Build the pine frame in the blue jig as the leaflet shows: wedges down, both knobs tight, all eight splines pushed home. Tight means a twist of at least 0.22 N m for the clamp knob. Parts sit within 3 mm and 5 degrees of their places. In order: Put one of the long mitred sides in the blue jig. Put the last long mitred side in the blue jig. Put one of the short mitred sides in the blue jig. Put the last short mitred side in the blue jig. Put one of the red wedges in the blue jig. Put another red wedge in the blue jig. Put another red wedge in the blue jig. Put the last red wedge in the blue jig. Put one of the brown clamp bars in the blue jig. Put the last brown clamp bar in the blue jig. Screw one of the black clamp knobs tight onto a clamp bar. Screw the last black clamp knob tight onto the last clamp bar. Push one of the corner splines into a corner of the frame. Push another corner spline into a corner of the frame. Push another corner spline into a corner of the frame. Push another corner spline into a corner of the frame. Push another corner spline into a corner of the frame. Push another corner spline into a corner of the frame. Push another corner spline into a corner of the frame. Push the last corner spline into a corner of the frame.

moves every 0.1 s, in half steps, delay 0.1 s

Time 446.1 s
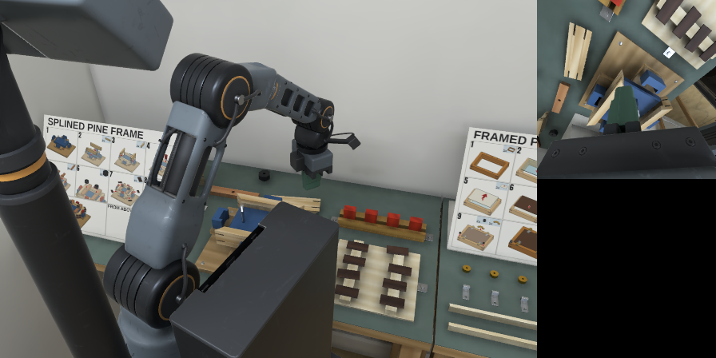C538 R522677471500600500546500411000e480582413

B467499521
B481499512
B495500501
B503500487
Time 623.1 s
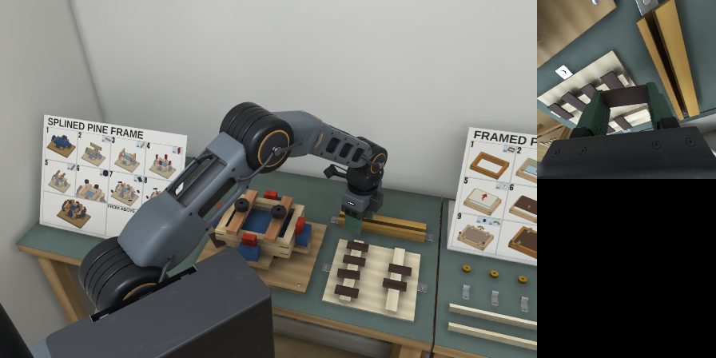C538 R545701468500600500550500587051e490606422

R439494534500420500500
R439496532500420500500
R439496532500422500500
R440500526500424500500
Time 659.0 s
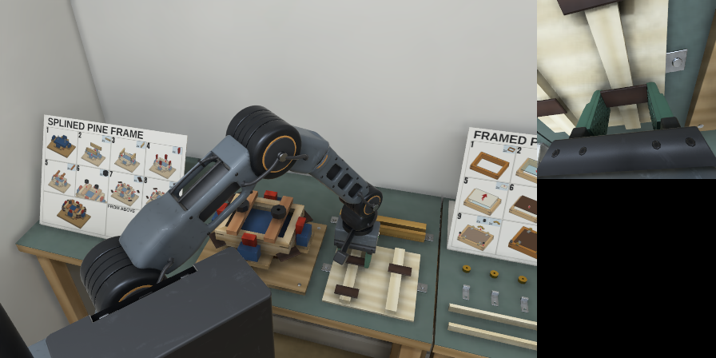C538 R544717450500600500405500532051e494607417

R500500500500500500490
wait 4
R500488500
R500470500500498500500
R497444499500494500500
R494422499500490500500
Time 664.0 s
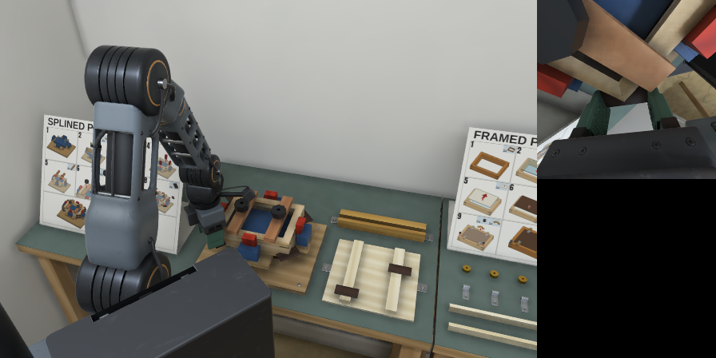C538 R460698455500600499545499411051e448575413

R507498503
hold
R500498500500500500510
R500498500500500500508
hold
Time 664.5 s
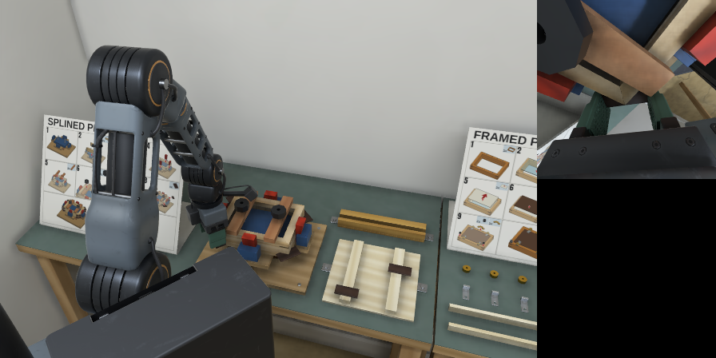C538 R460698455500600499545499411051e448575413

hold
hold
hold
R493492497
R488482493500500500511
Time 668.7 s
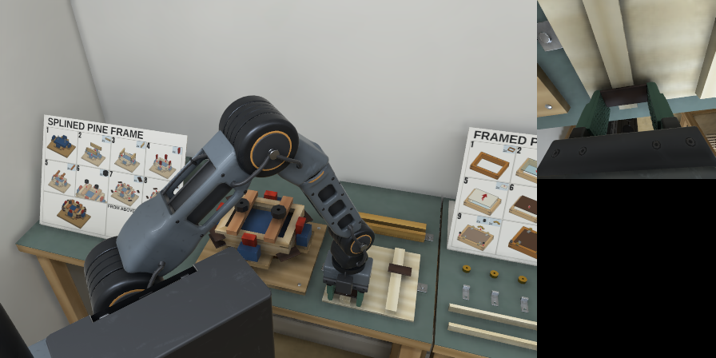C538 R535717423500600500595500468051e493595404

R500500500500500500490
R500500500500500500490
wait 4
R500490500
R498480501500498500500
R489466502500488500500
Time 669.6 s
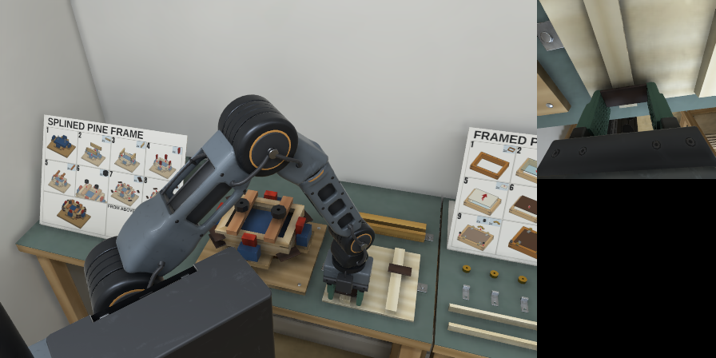C538 R535715423500600500595500469051e492594403

R476456507500476500500
R454448514500458500500
R434442521500444500500
R421442527500436500500
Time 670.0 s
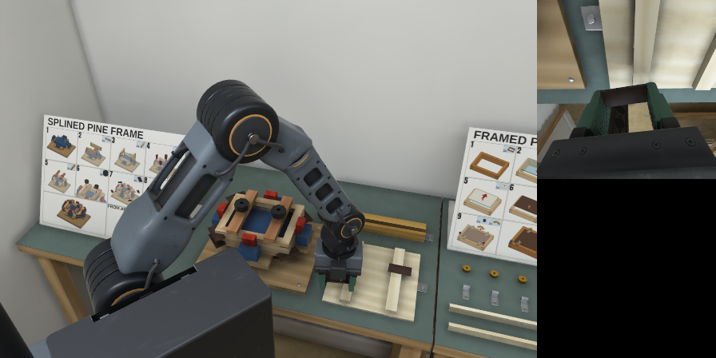C538 R526704426500600501600500497051e482585402

R418448529498434501500
R427464531498442501500
R441482530500454500500
R460496527500470500500
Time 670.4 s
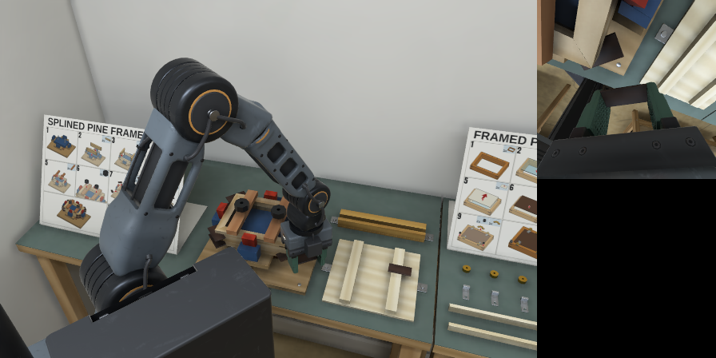C538 R511696432501600500592499538051e470578402

R477506520501484502500
R491506511
hold
hold
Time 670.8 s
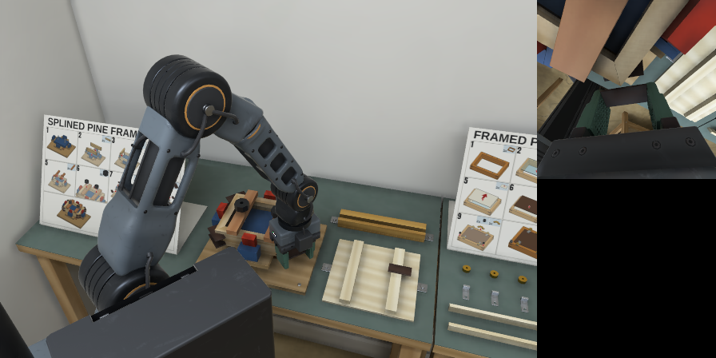C538 R508697435500600500590500545051e469578404

hold
R499502503
R497504507499500503500
R496504508
R497502507
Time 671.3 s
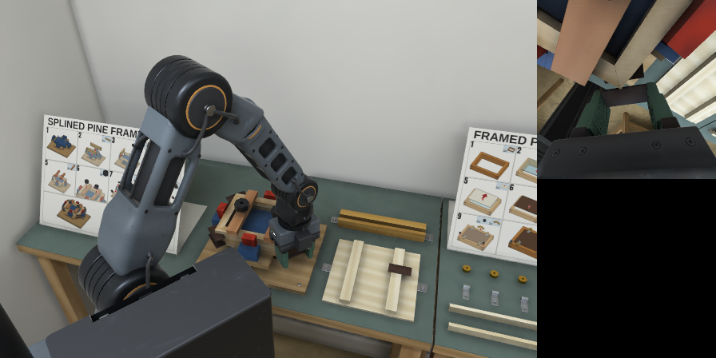C538 R507698436499600500590501545051e470578405

R498502504
R498502504
R498500504
R496498505
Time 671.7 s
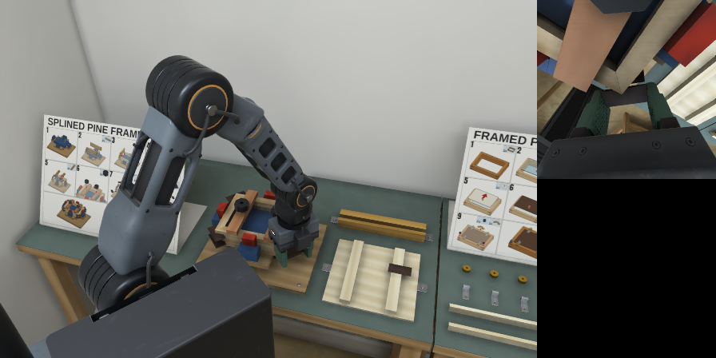C538 R507698437499600500590501544051e470578405

hold
hold
hold
R499500506
R497500509
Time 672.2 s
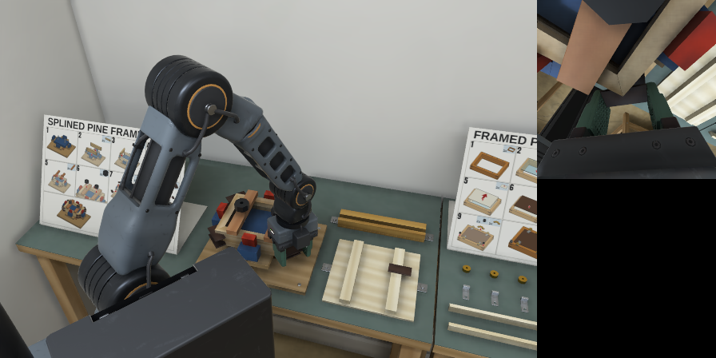C538 R506698437499600500590501544051e469579406

R495500511
R494500509
R496500508
R496500505
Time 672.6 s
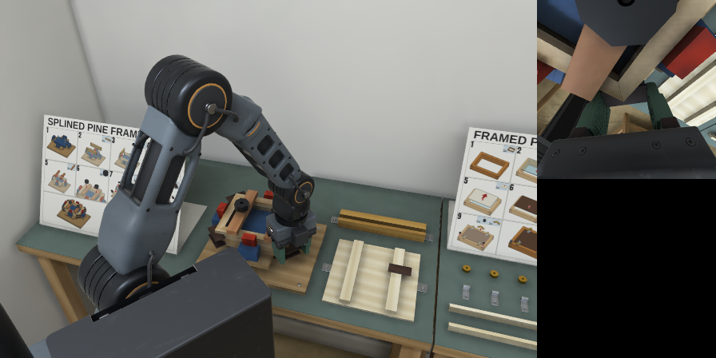C538 R505698440499600500590501544051e469579407

hold
R500500500500500500510
R500500500500500500508
hold
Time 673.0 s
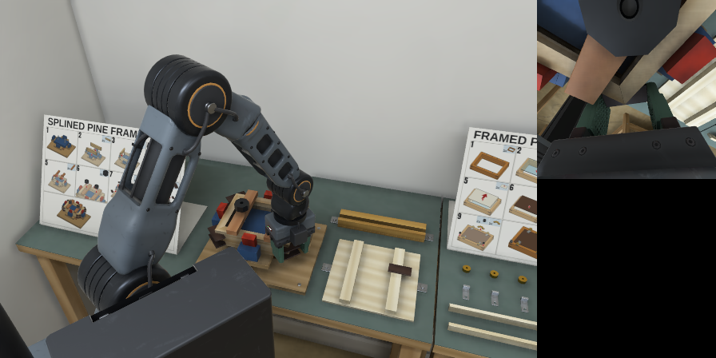C538 R505698440499600500590501545051e469579407

hold
hold
hold
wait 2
R504490492
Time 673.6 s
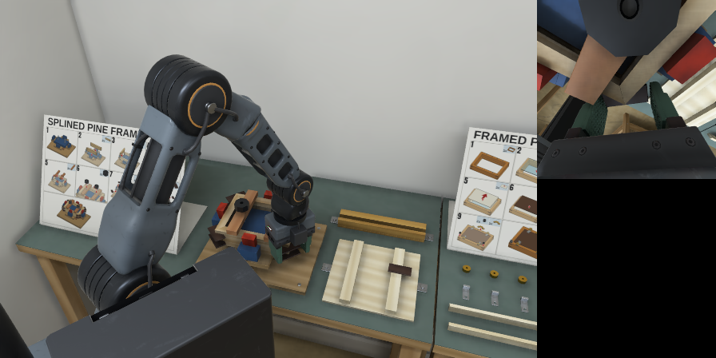C538 R505698440499600500590501544059e469579407

R508480487500500500511
R509470489500502500500
R515468494500508500500
R542468498500518500500
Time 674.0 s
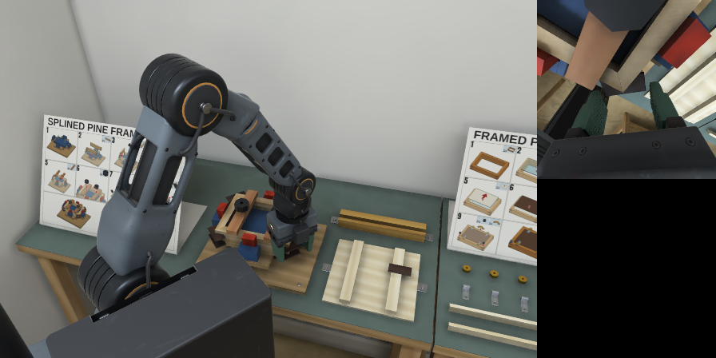C538 R507693438499600500590501543060e467576403

R572474499499528498500
R601488499499536498500
R620504498500542500500
R627516498500544500500
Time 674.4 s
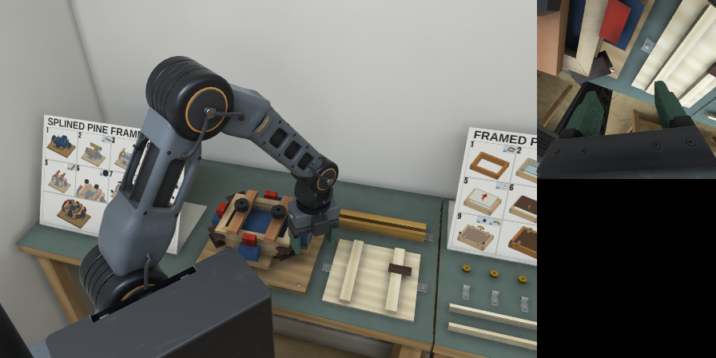C538 R524689438499600500597501523070e476581404

R627524498499544498500
R623532499499542498500
R615540499501540497500
R598546499501536497500
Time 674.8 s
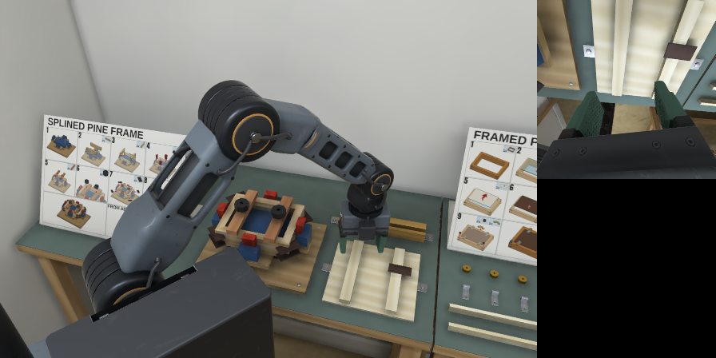C538 R550695437499600500600501491070e492596406

R577548499499530498500
R558554499500522500500
R542558501502516499500
R526552502501512497500
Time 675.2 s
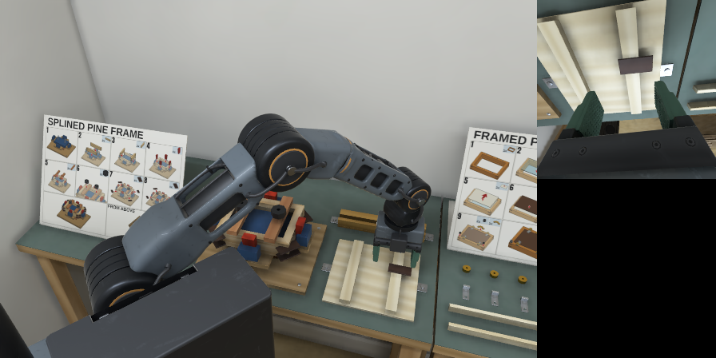C538 R566705436499600500596501471070e502610407

R511538502
R503520501
R500506500
hold
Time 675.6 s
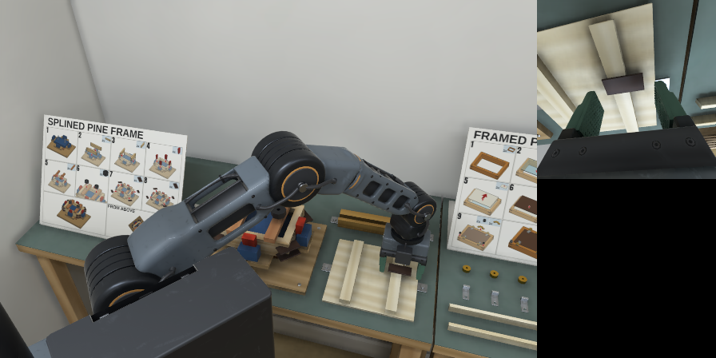C538 R568712436500600500594500467070e504614408

hold
R499510503500500500494
R499520506
R499524506
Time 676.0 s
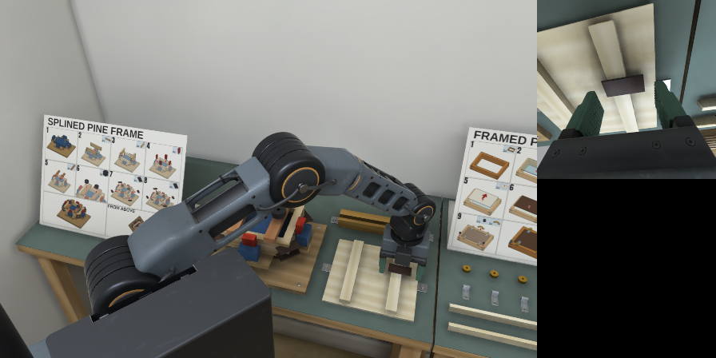C538 R568714437500600500595500467070e504616409

R499520503
R500514500
hold
R500500500
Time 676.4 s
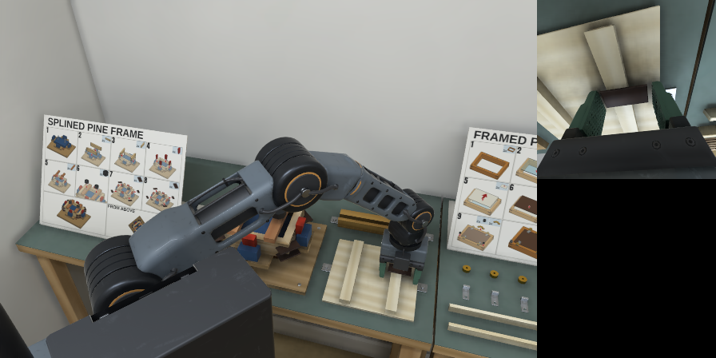C538 R568717437500600500595500467064e505618409

R500500500501500502460
R500500500501500502460
R500500500500500500460
R500500500500500500490
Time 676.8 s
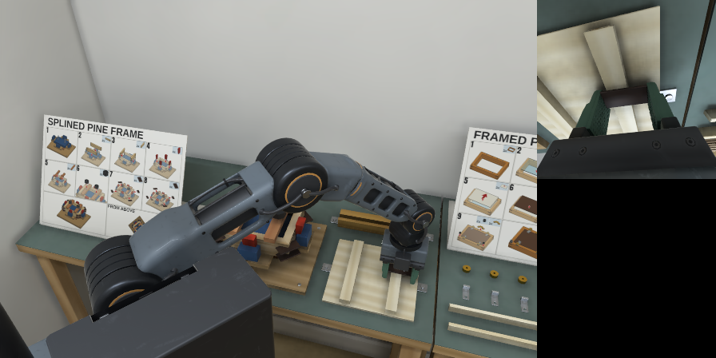C538 R568717437500600500595500467051e505618409

R500500500500500500490
R500500500500500500490
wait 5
R500490500
R498482501500498500500
R493476504500488500500
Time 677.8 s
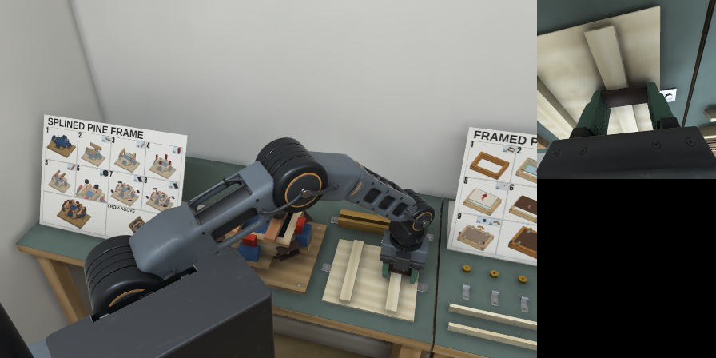C538 R568716437500600500595500467051e504617409

R486474512500472500500
R475470524500452500500
R464468536500438500500
R455470545500430500500
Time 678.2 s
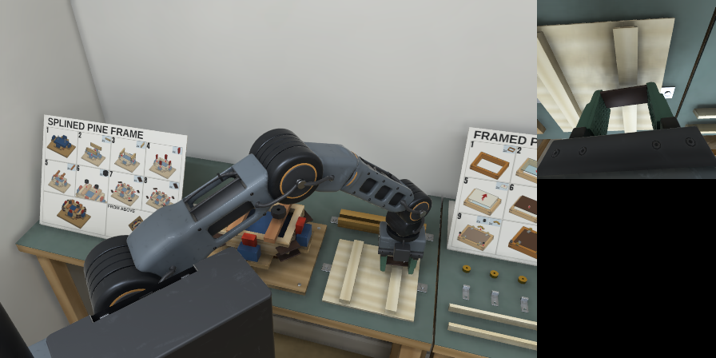C538 R564710441500600500600500493051e501611411

R452474550500426500500
R450476551500424500500
R450478551500424500500
R449480549500426500500
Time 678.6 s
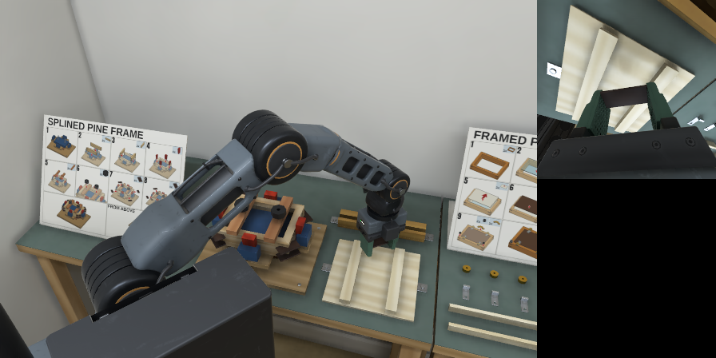C538 R554705452500600500589500546051e494605415

R449480549500426500500
R448480552500424500500
R448480552501424502500
R449480549501424502500
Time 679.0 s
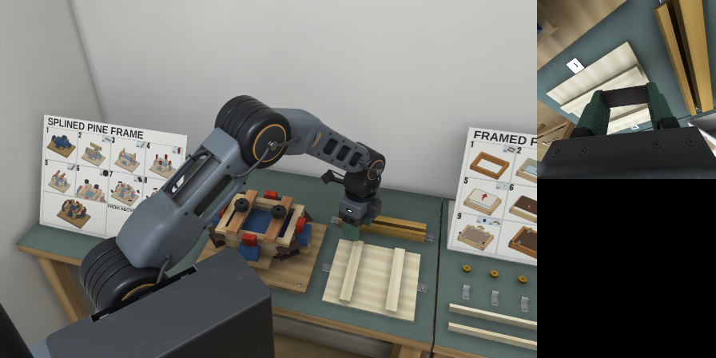C538 R543701463500600500551500586051e488601420

R448482548500426500500
R447484546500426500500
R447486546500426500500
R448494538500430500500
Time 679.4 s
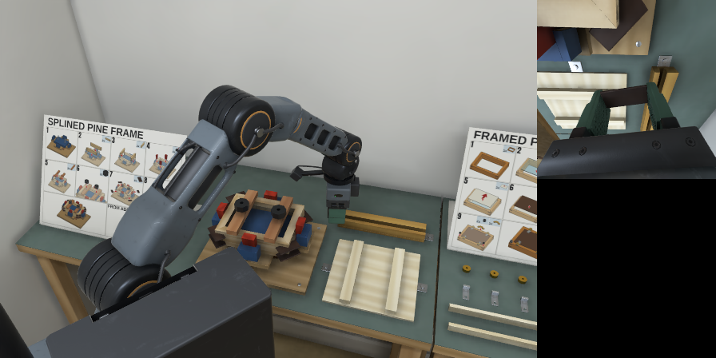C538 R532697473500600500498500600051e482599424

R450500529500436500500
R461504514501454502500
R476506504501474502500
R490506500500490500500
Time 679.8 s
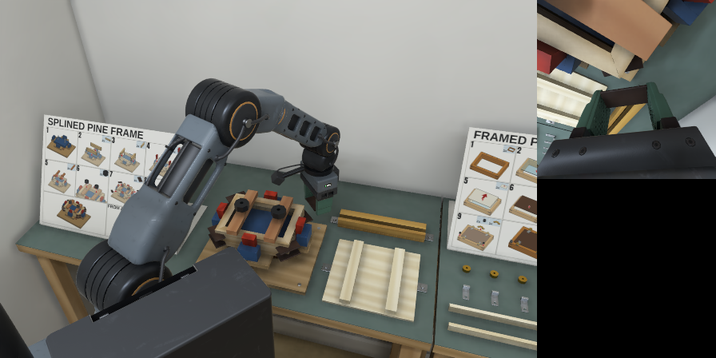C538 R523697478500600500458500591051e478597426

R496502501500496500500
hold
hold
R498502497
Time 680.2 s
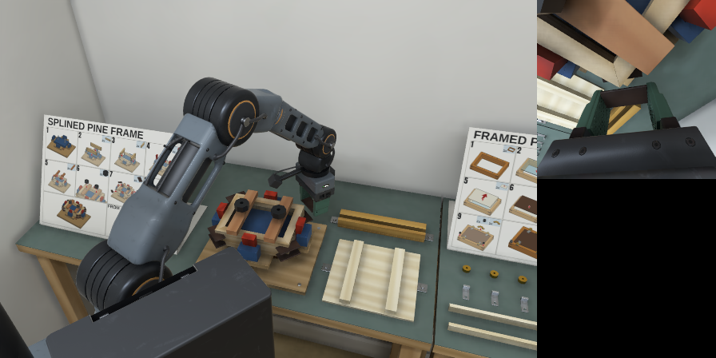C538 R522697478499600500455500589051e478597426

R494504495498502501500
R494504495
R495504496
R496502498
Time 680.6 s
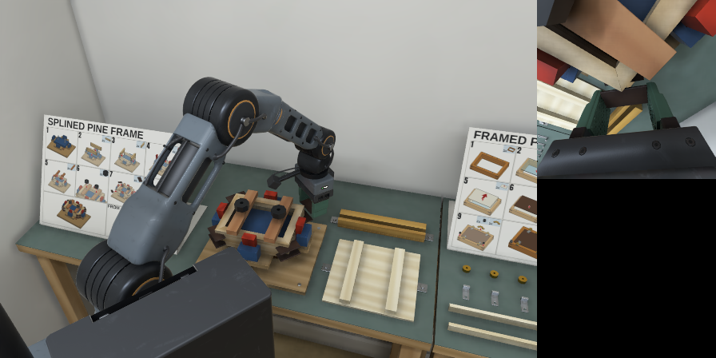C538 R521698477499600499456500590051e478597426

R496502498
R494500499
R494498499
R496498498
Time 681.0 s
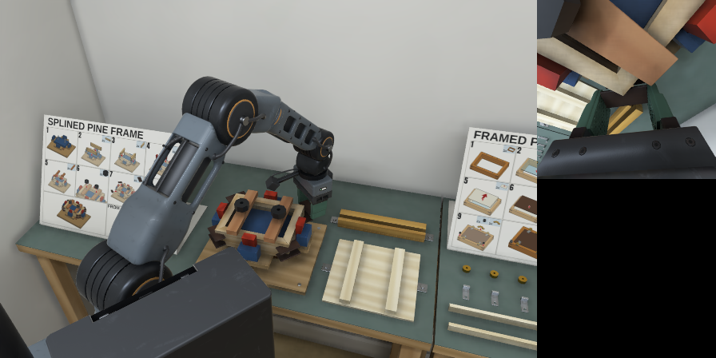C538 R520698477499600499456500590051e477596426

hold
hold
hold
R496500498
R492500496
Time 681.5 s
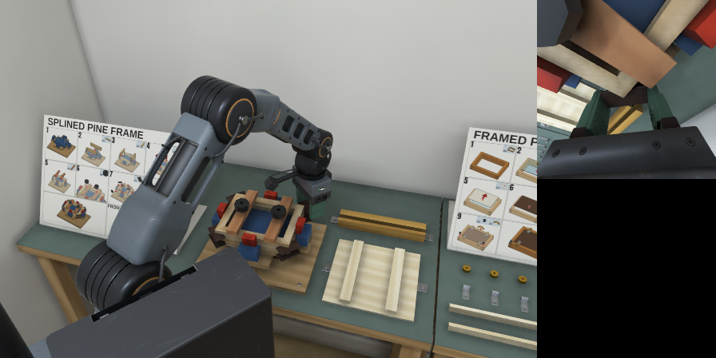C538 R520698476499600499456500590051e477596425

R489500495
R489500495
R491500497
R493500497
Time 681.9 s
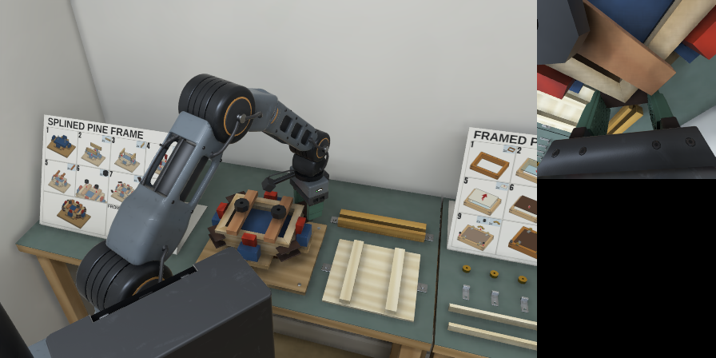C538 R517698475499600499456500590051e476595425

hold
R500500500500500500510
R500500500500500500508
hold
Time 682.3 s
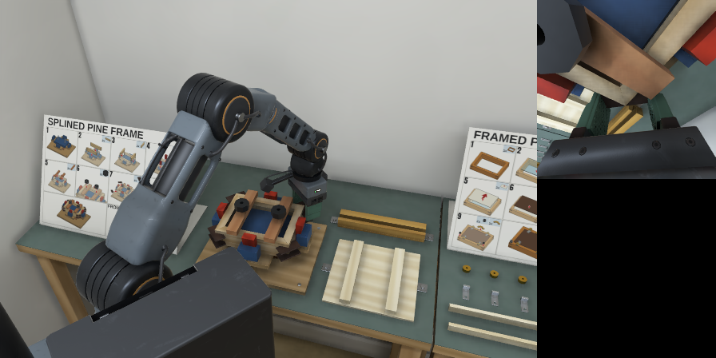C538 R517698475499600499456500590051e476594425

hold
hold
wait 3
R507490503
R511480505
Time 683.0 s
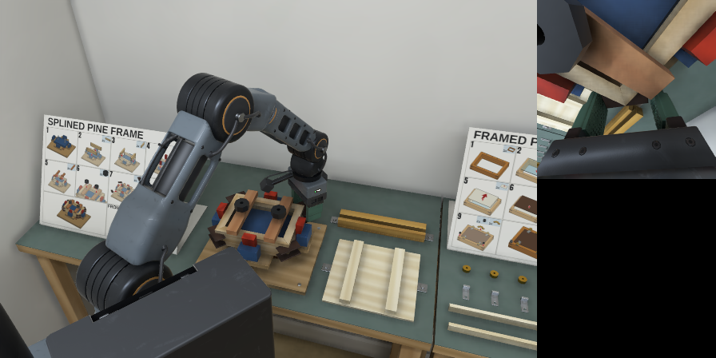C538 R517698475499600499456500590059e476594425

R509474506
R500468507500498500500
R481454515500492500500
R462438526500488500500
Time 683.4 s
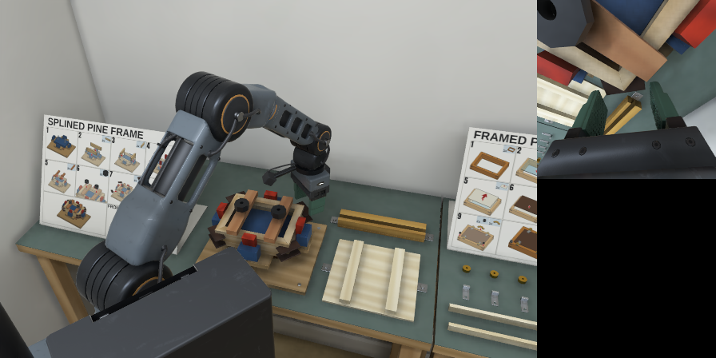C538 R518692477499600499455500589059e474592423

R443426537500486500500
R431422544500484500500
R433428543500482500500
R442438539501484502500
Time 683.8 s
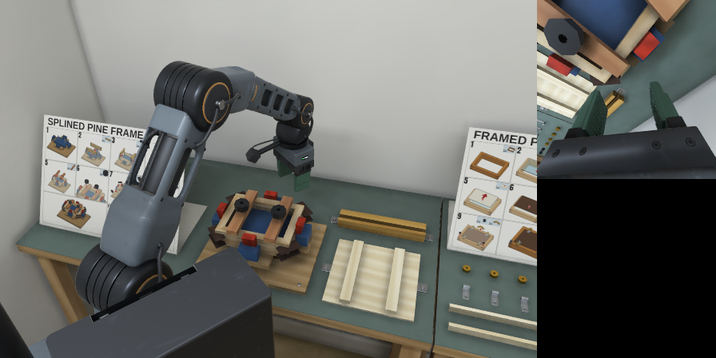C538 R506676485500600500445500584059e465586422

R460458527501490502500
R475474517500494500500
R488488508500496500500
hold
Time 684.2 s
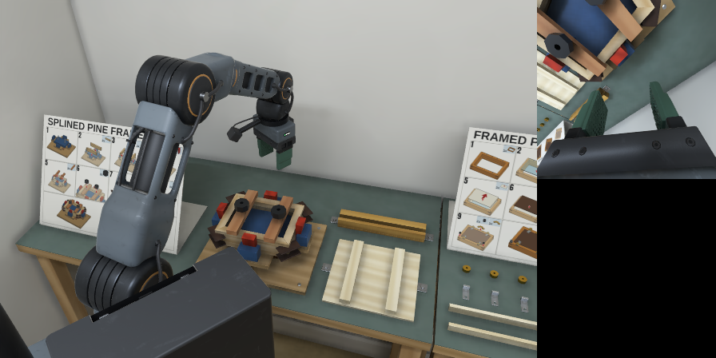C538 R498668490500600500439500579059e461584422

hold
hold
hold
hold
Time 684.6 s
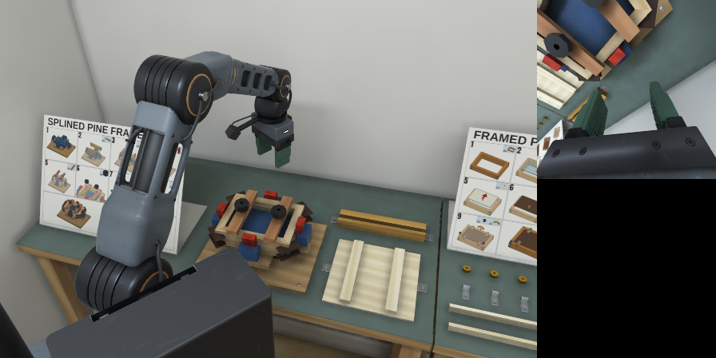C538 R498668490499600500439500579059e461584422

hold
hold
hold
hold
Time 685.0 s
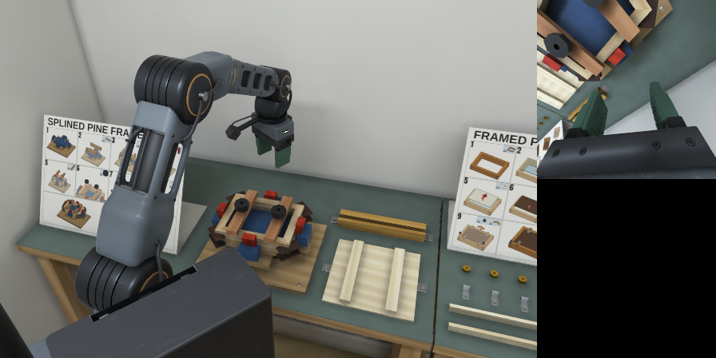C538 R498668490499600500439500579059e461584422

hold
hold
hold
hold
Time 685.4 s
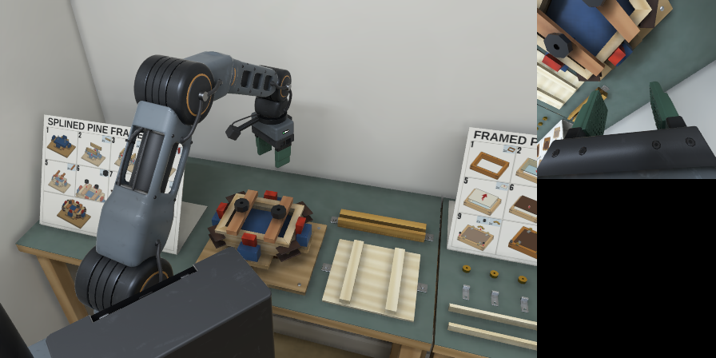C538 R498668490499600500439500579059e461584422

done
